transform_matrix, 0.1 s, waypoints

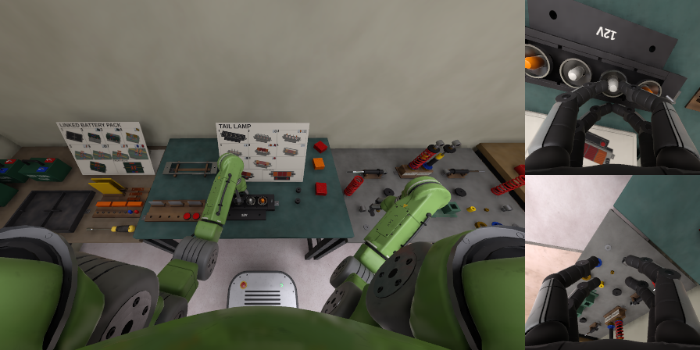R 356 -475 126, 11 -11 -99, 78 63 1, 37, tips 18 -27 147, 18 27 147, -18 27 147, -18 -27 147. L 484 115 44, 1 1 -100, -26 96 1, 11, tips 18 14 146, 18 -13 146, -18 -6 144, -18 6 144. Base. Head 0 57. Camera 103 -1 816, 54 0 -84, 0 -100 0
right matrix: -0.619 0.777 0.109 0.356 0.769 0.629 -0.112 -0.475 -0.156 0.014 -0.988 0.126; gripper: 0.037; thumb: 0.018 -0.027 0.147; index: 0.018 0.027 0.147; middle: -0.018 0.027 0.147; ring: -0.018 -0.027 0.147
left matrix: -0.965 -0.262 0.007 0.484 -0.262 0.965 0.011 0.115 -0.009 0.009 -1.000 0.044; gripper: 0.011; thumb: 0.018 0.014 0.146; index: 0.018 -0.013 0.146; middle: -0.018 -0.006 0.144; ring: -0.018 0.006 0.144
base: 0.000 0.000 0.000
head: -0.001 0.993

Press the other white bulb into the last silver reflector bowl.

right matrix: -0.621 0.777 0.105 0.356 0.769 0.630 -0.111 -0.474 -0.153 0.012 -0.988 0.126; index: 0.018 0.026 0.147
left matrix: -0.965 -0.263 0.008 0.483 -0.263 0.965 0.011 0.116 -0.010 0.009 -1.000 0.044; gripper: 0.000; thumb: 0.018 0.011 0.145; index: 0.018 -0.008 0.145; middle: -0.018 -0.003 0.143; ring: -0.018 0.004 0.143
base: 0.001 0.000 0.000
head: 0.000 0.991
